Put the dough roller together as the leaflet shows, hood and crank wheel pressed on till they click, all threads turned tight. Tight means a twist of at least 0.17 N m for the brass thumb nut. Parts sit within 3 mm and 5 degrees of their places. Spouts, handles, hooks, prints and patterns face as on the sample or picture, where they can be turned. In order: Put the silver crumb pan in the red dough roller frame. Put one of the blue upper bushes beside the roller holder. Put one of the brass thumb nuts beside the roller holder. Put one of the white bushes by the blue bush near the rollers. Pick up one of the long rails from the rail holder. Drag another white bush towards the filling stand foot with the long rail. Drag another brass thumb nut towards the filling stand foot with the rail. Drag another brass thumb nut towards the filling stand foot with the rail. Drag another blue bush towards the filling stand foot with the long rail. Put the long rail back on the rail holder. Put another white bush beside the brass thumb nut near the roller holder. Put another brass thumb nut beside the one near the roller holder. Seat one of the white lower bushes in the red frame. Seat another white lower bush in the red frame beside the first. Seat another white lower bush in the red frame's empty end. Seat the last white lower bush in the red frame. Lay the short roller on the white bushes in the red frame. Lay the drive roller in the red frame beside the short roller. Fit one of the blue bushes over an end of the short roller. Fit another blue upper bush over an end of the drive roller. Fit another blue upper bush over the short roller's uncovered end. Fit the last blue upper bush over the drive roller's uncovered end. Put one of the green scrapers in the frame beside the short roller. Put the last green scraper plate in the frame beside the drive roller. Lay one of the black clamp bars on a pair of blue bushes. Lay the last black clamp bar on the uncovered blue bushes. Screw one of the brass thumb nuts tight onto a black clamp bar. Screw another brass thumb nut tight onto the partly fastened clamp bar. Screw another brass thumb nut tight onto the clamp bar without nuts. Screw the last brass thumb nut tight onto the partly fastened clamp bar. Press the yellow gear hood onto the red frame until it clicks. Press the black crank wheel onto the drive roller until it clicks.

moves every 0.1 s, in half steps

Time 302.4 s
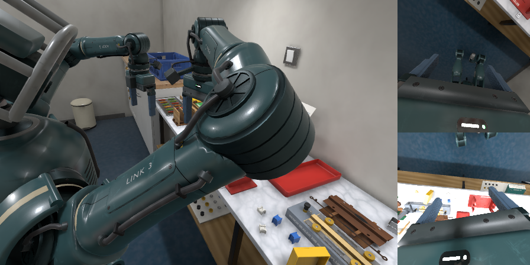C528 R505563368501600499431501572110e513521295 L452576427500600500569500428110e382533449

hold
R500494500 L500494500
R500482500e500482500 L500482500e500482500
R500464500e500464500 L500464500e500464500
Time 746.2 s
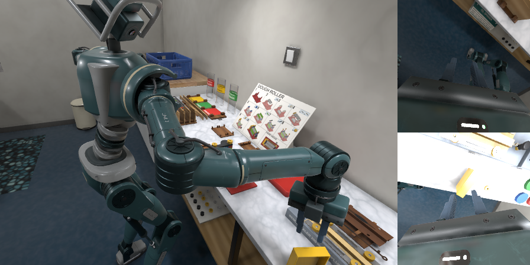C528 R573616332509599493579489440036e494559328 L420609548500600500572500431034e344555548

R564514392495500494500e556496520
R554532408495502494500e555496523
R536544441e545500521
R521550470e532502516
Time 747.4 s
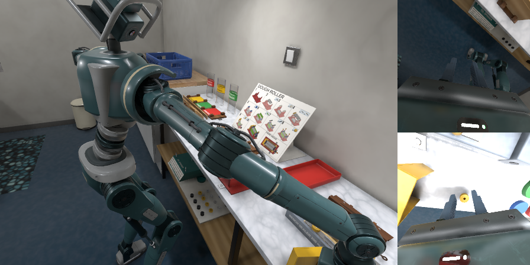C528 R586643310512599490578485440036e514559339 L420609549500600500573500431034e344555548

R500500500
hold
hold
R495504494
R490508489e500494500
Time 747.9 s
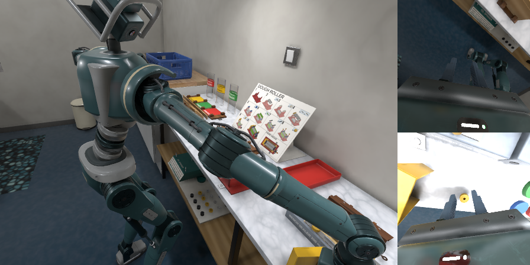C528 R586643310512599491578485440036e514559339 L420609549500600500572500431034e344555548

R488514484e502492504
R488520484e511494508
R492524488e517496512
R499520494
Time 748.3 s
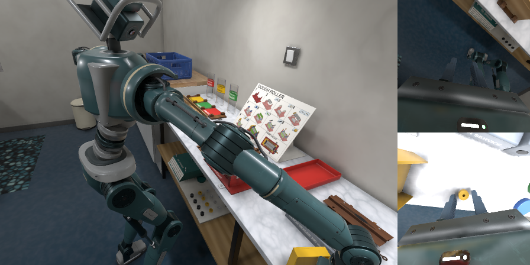C528 R583647307512599491578485440036e516558340 L420609548500600500572500431034e345555548

R501512497
hold
hold
R500500500500500500464
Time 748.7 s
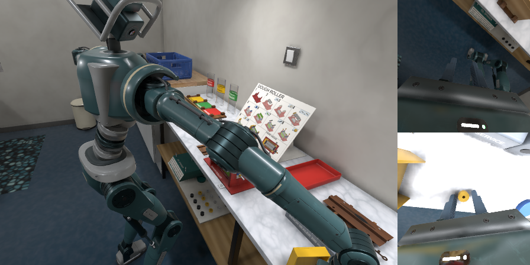C528 R583648307512599491578485440036e518558341 L420609548500600500572500431034e344555548

hold
hold
hold
hold
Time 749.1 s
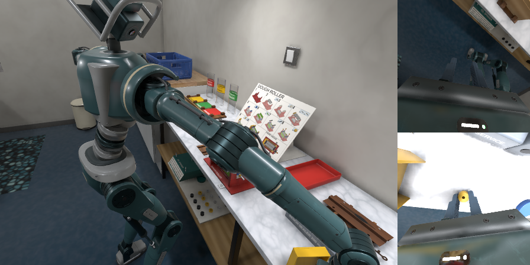C528 R583648307512599491578485440022e518558341 L420609548500600500572500431034e344555548

hold
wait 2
R500488500
R500474500
R500458500
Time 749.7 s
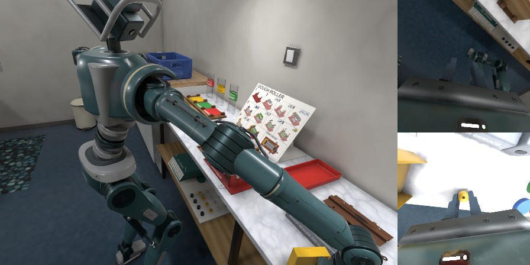C528 R583645307512599491578485440022e516557340 L420609548500600500573500431034e345555548

R500444500
R500424500500498500500
R499408503
R493400514498492501500
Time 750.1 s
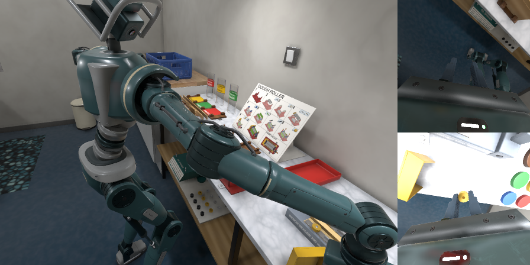C528 R583628307513599490579484441022e508556335 L420609548500600500573500431034e345555548

R486404531499480503500
R474430558498462505500
R464458588496444506500
R456482604497434508500
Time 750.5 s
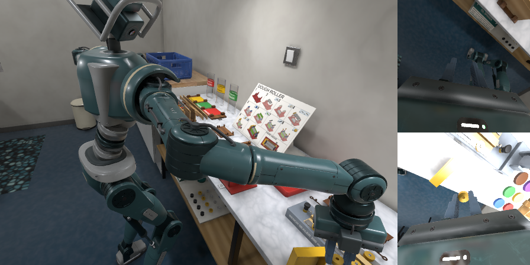C528 R578615321512599491594486468022e498552330 L420609548500600500572500431034e345555548

R453496611498430510500
R452502613498428510500
R452504613497428508500e477498493
R450504614497428508500e489504496
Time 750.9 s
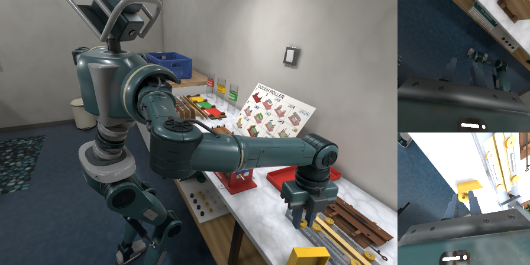C528 R568614343510599494598491518022e491550327 L420609549500600500572500431034e345555548

R451504616498428510500e497502499
R452504615500428509500e511496504
R450504614499428507500e516500506
R450502614499426507500e523502507
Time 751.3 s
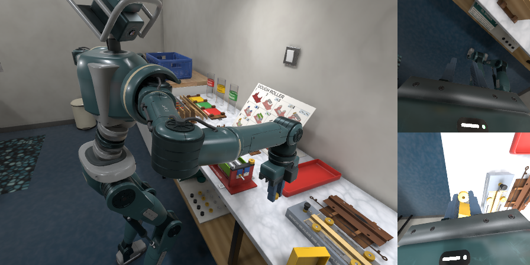C528 R558615367507600496576497565022e492550328 L420609549500600500572500431034e345555548

R451502612499428507500
R452502609501430506500
R452502609501430506500
R452500609501428506500
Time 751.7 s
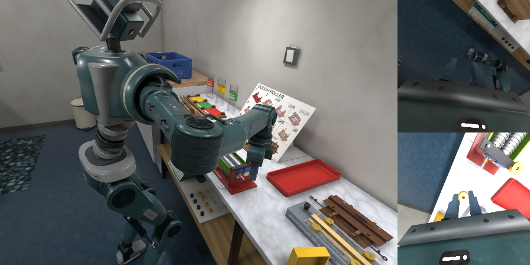C528 R548615390504600499533500594022e500550331 L420609548500600500572500431034e345555548

R452500609501430506500
R456502598500436504500
R462500584500444504500
R473500561502460504500
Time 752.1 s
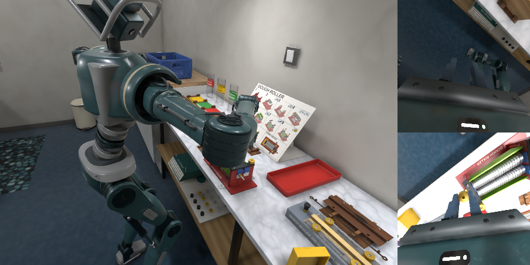C528 R540615410501600499489501599022e514552339 L420609548500600500572500431034e345555548

R483500539501476502500
R492500517500488500500
R498500505
hold
hold
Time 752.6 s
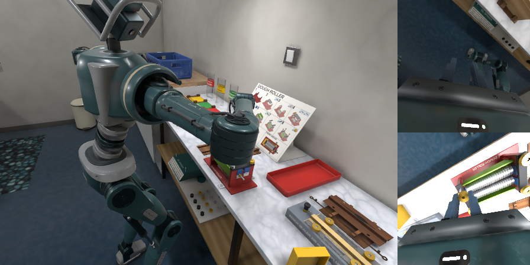C528 R538615414500600499481501598022e518553342 L420609548500600500572500431034e345555548

hold
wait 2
R502506495
R501512488498502501500
R503520488
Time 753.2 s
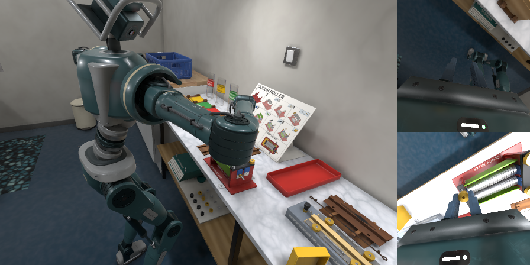C528 R538617412500600499482501598022e518553341 L420609548500600500572500431034e344555548

R504524489498500501500
R502522495498500501500
R499516498
R500512500
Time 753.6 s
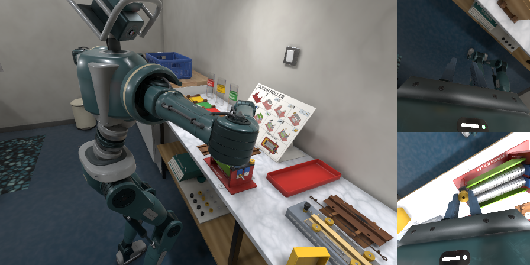C528 R539621411499600498482502598022e518553341 L420609548500600500573500431034e344555548

R500510500
R502508499
hold
hold
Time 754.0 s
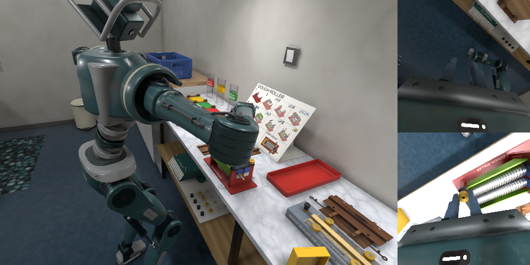C528 R539622411499600498482502598022e518553341 L420609549500600500573500431034e344555548

R502502499500528500500
R502506499500560500500
R502508499497590499500
R502506499497608499500
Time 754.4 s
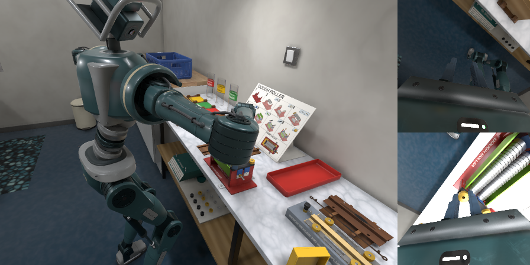C528 R538623411499600498529502596022e518553341 L419609548500600500572500431034e344554548

R502508499497618499500
R502508499497620499500
R502508499497622499500
R502508499497622499500
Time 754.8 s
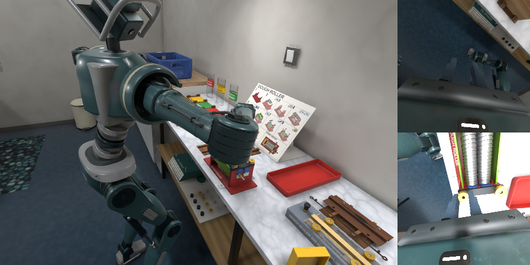C528 R538623411499600499592502540022e518553341 L419609548500600500572500431034e345554548

R502508499497620499500e503506501
R503508501497620499500e504508500
R503508501497620499500e505506502
R503508501497620499500e504502505
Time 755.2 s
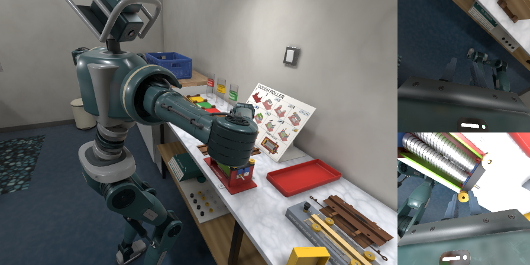C528 R538623411499600498590500457022e518554341 L419609548500600500572500431034e344555548

R503508501497620499500e504500505
R503506501497620499500e504502503
R503506501497620499500
R503506501497620499500
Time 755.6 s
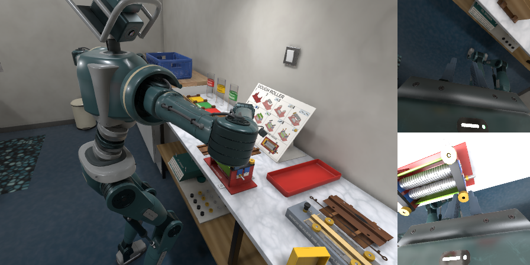C528 R538623411499600498526499403022e518554341 L419609548500600500573500431034e344555548

R504506500497620499500
R504506500497620499500
R504506500496622497500
R504506500496622497500
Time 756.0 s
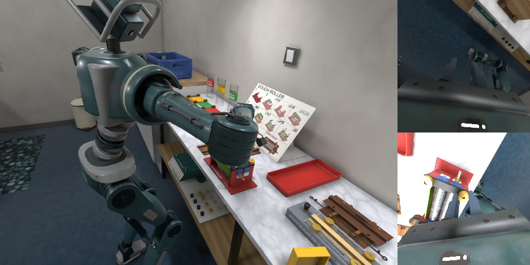C528 R538623411499600499443498418022e518553341 L419609549500600500573500431034e344555548

R504506500497620499500
R504506500497616499500
R504506498497600499500
R504506498498578501511
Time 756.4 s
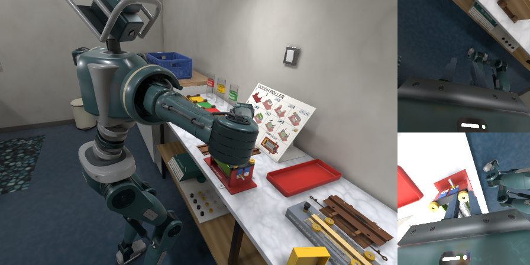C528 R538623412500600499402499480022e518553341 L419609549500600500572500431034e345555548

R504506498498546501500
R502506499498518501500
hold
R498500501500496500500
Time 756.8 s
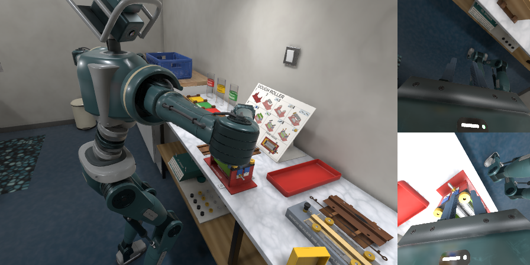C528 R538624411499600498400499494033e518553342 L420609549500600500573500431034e345555548

R500498500500470500500
R500498500500442500500
R500500500500412500500
R500500500503392501500
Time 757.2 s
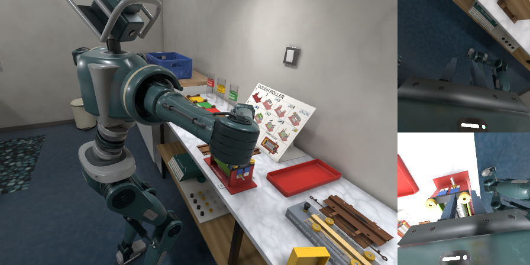C528 R538624411499600498414498448033e519553342 L420609549500600500572500431034e345555548

R500500500503384501500
R500500500503382501500
R500500500501382502500
R500498500500382500500
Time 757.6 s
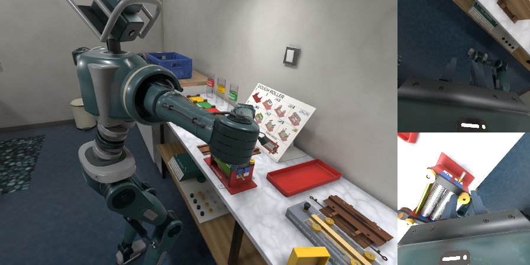C528 R538624411499600498483498402033e518553342 L420609548500600500572500431034e345555548

R500498500502380499500
R500500500503382501500
R500500500501382502500
R500500500501382502500
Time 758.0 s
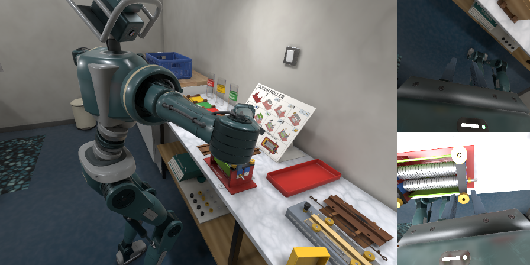C528 R538623411499600498563499422033e518553342 L420609548500600500572500431034e345555548

R500500500503382501500
R500500500503380501500
R500498500503380501500
R500498500501380502500
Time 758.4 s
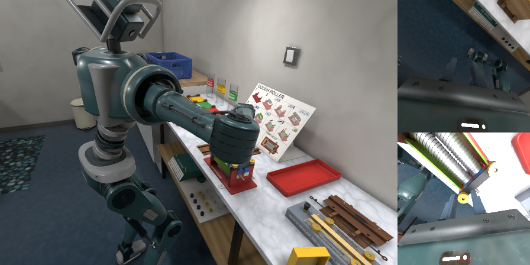C528 R538623411499600498600501498033e518553342 L420609548500600500572500431034e345555548

R500500500500382500500
R500500500502382499500
R500500500503382501500
R499500498501382502500
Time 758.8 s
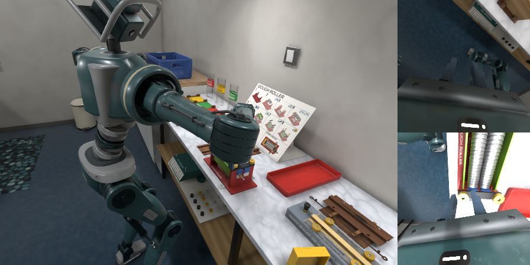C528 R538623411499600498567502574033e518552342 L420609548500600500572500431034e345555548

R500500500501382502500
R500498500501382502500
R500498500503382501500
R500500500503380501500
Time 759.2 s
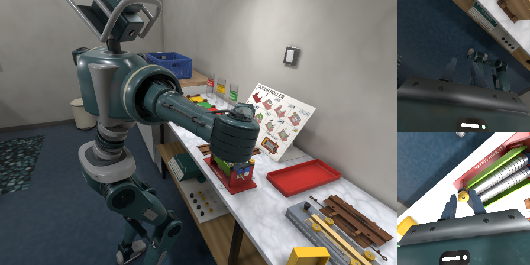C528 R538623411499600498488502599033e518552342 L420609548500600500572500431034e345555548

R500500500501380502500
R502500499500384500500
R502500499502400499500
R500500500503422501467
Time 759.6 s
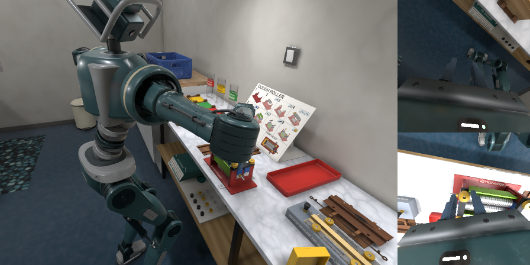C528 R539623411499600498422501563033e518552342 L420609548500600500572500431034e345555548

R500500500501456502500
R500500500500484500500
hold
hold
hold
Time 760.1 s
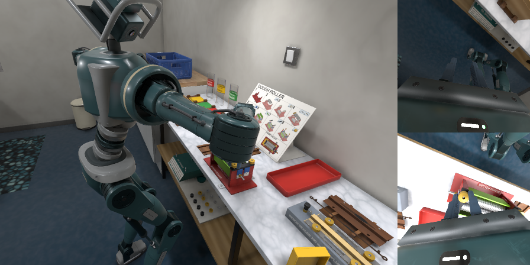C528 R538623411499600498414500552022e518552342 L420609549500600500573500431034e344555548

R502500499499530498500
R502500499497562499500
R502500499497590499500
R502500499497608499500
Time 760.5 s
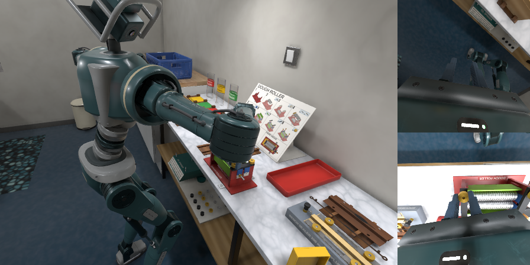C528 R538623411499600498448501586022e518552342 L420609548500600500572500431034e345555548

R502500499497616499500
R502500499497618499500
R502500499496620497500
R500500500496618497500
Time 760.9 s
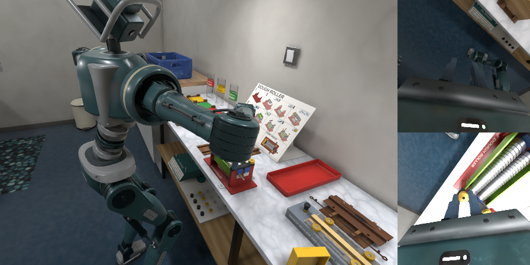C528 R538623411499600498531502595022e518551342 L420609548500600500572500431034e345555548

R500500500497620499500
R500500500497618499500
R500500500497620499500
R500500500497620499500
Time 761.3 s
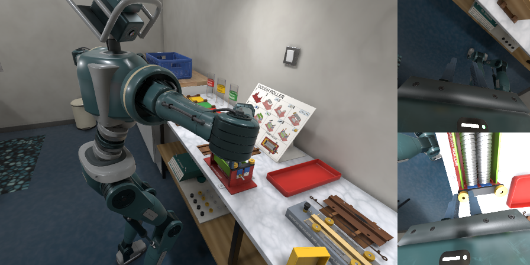C528 R538623411499600499592501538022e518551342 L420609548500600500572500431034e345555548

R501500502497618499500
R501500502497618499500
R501500502498620501500
R503500501498620501500
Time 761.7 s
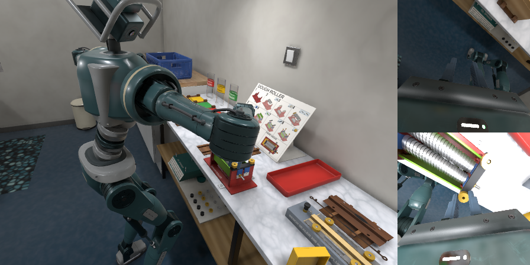C528 R538623411499600498589500455022e518551342 L420609548500600500572500431034e345555548

R503500501497618499500
R503500501497618499500
R503500501499618498500
R503500501497620499500
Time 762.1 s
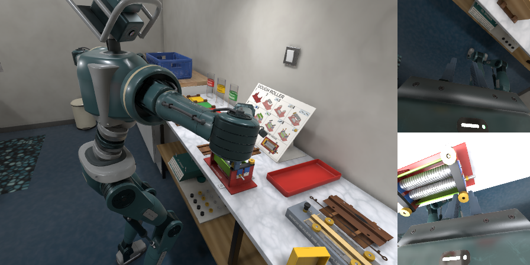C528 R538623411499600499525499403022e518551342 L420609548500600500572500431034e345555548

R503500501496620497500
R503500501496618497500
R503500501497618499500
R503500501497620499500
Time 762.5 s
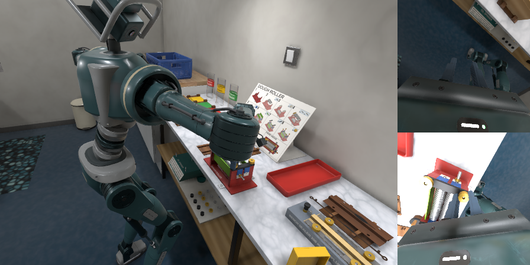C528 R538623411499600499443498418022e518551342 L420609548500600500572500431034e345555548

R504500498497620499500e503508501
R504500498496616500500
R502500499496600500500
R502500499497578499511
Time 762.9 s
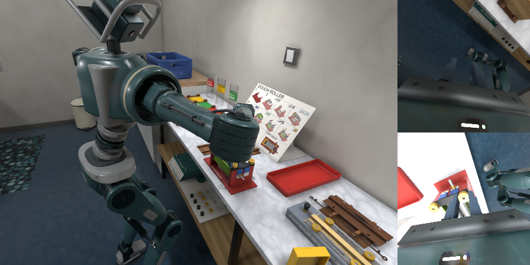C528 R538623411499600498402499481023e518552342 L420609548500600500573500431034e344556548

R502500499498544501500
R500500500498516501500
R500500500
R500500500500496500500
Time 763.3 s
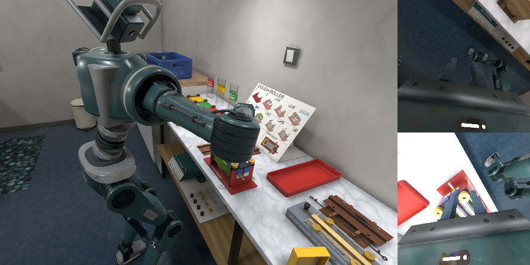C528 R538623411499600498400499494033e519552342 L420609549500600500573500431034e345556548

R499500498500472500500
R499500498500442500500
R500500500501412502500
R500500500503394501500
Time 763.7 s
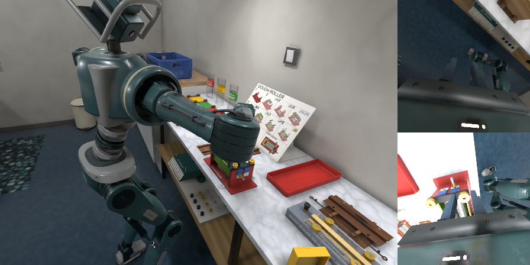C528 R538623411499600498414498449033e519552342 L420609548500600500572500431034e345556548

R500500500503384501500
R500500500502382499500
R500500500501382502500
R500500500501382502500
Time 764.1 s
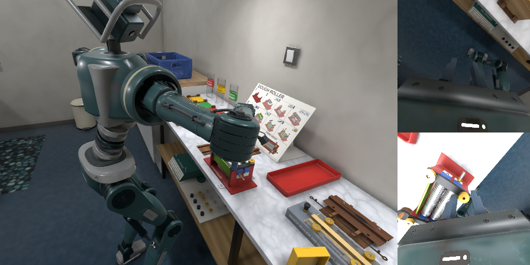C528 R538623411499600498482498402033e518552342 L420609548500600500572500431034e345556548

R500500500503382501500
R500500500503382501500
R500500500502382499500
R500500500502382499500
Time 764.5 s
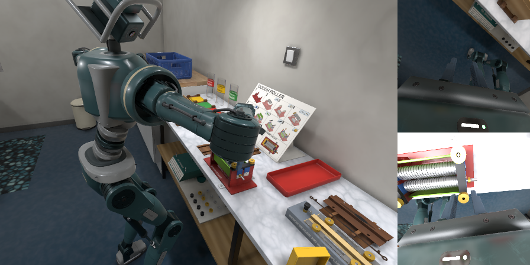C528 R538623411499600498562499422033e518551342 L420609548500600500572500431034e345556548

R500500500501382502500
R500500500501382502500
R500500500503380501500
R500500500503380501500
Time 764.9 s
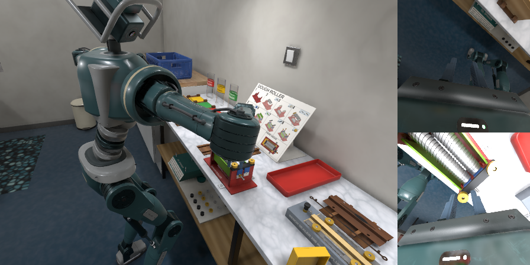C528 R538623411499600498600501496033e518551342 L420609549500600500572500431034e345556548

R500500500503382501500
R500500500501382502500e500508500 Le500498500
R500500500500382500500
R501500502502386499500
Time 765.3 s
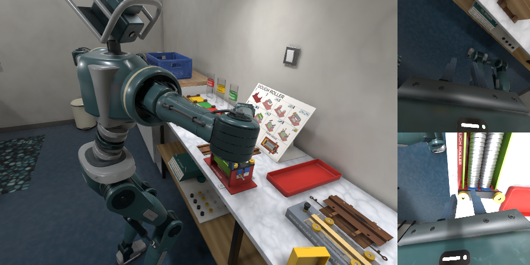C528 R538623411499600498569502573033e518552342 L420609548500600500573500431034e344555548

R500500500501400502500
R500500500501424502467
R500500500500456500500
R499500498500484500500
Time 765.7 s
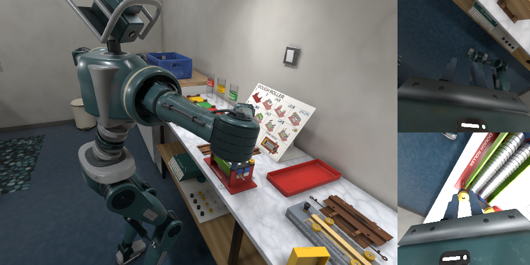C528 R538623411499600498529502596024e518552342 L420609548500600500572500431034e345555548

hold
hold
hold
R500500500500528500500
R500500500500560500500
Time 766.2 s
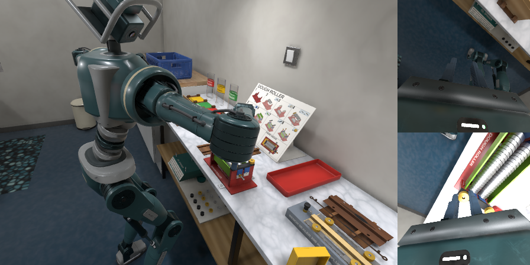C528 R538623411499600498536502593023e518552342 L420609549500600500572500431034e345555548

R500500500499590498500
R500500500499606498500
R500500500497614499500
R500500500497616499500
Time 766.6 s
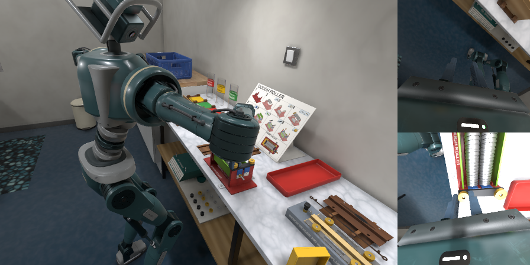C528 R538623411499600498589502546023e518551342 L420609548500600500572500431034e345555548

R500500500497618499500
R501500502499618498500
R503500501499618498500
R503500501499618498500
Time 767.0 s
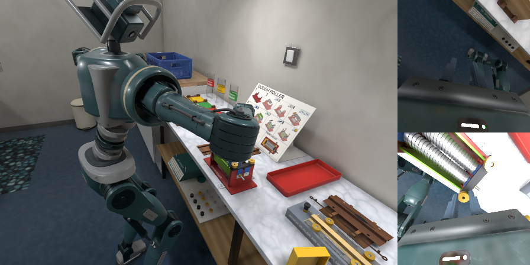C528 R538623411499600498593500464023e518551342 L420609548500600500572500431034e345555548

R503500501497618499500
R503500501497618499500
R503500501499618498500
R503500501498618496500
